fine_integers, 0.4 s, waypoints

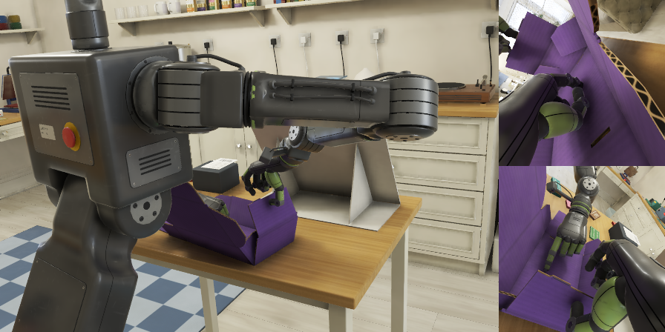R 354 -71 928, 2 18 -98, 10 98 18, 30, tips 15 16 107, 16 78 108, 6 43 75, -10 40 66, -22 39 59. L 349 76 793, 28 -34 -90, 13 94 -32, 0, tips 33 -78 95, 29 -111 121, 5 -40 64, -10 -38 59, -22 -37 54. Base. Camera -434 -757 1335, 71 64 -29, 65 -75 -8
35383,-7053,92828,1591,31113,2778,2973,1545,1613,10680,1627,7823,10784,606,4348,7451,-976,3989,6597,-2150,3904,5947,34913,7646,79346,1166,27975,-4910,0,3298,-7847,9464,2899,-11062,12130,545,-4042,6419,-975,-3752,5862,-2156,-3749,5443,0,0,0

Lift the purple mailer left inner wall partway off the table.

35301,-14158,91950,1637,31092,2820,2893,1620,1573,10639,1628,7834,10789,607,4348,7460,-982,3997,6627,-2158,3908,5976,34815,7735,78743,1239,28011,-4490,0,3294,-7855,9467,3064,-10384,12365,543,-4043,6410,-981,-3756,5854,-2173,-3760,5526,2,2,-1
